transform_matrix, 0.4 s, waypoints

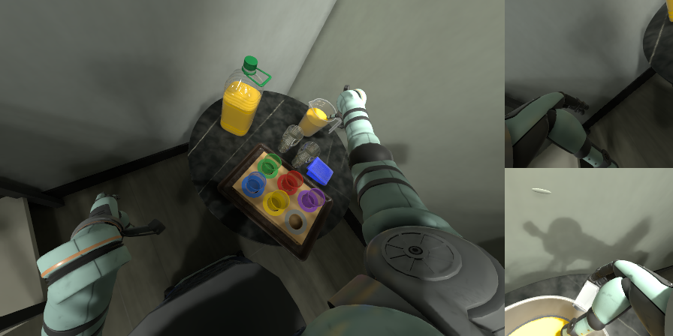R 565 -751 520, 41 -14 -90, -63 -75 -17, 57, tips 13 -6 104, 18 62 106, 3 64 106. L 459 112 572, 0 0 -100, -97 -24 0, 81, tips 13 10 103, 18 -89 104, 3 -89 105. Base. Head -29 39. Camera 316 -43 1044, 28 -37 -89, -41 -88 23
right matrix: 0.656 -0.634 0.410 0.565 -0.641 -0.754 -0.141 -0.751 0.399 -0.170 -0.901 0.520; gripper: 0.057; thumb: 0.013 -0.006 0.104; index: 0.018 0.062 0.106; middle: 0.003 0.064 0.106
left matrix: 0.240 -0.971 0.000 0.459 -0.971 -0.240 0.000 0.112 0.000 0.000 -1.000 0.572; gripper: 0.081; thumb: 0.013 0.010 0.103; index: 0.018 -0.089 0.104; middle: 0.003 -0.089 0.105
base: 0.000 0.000 0.000
head: -0.498 0.680

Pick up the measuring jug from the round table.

right matrix: 0.656 -0.632 0.413 0.564 -0.641 -0.755 -0.139 -0.752 0.400 -0.174 -0.900 0.521; gripper: 0.031; thumb: 0.014 0.031 0.103; index: 0.017 0.040 0.099; middle: 0.004 0.051 0.102
head: -0.495 0.681
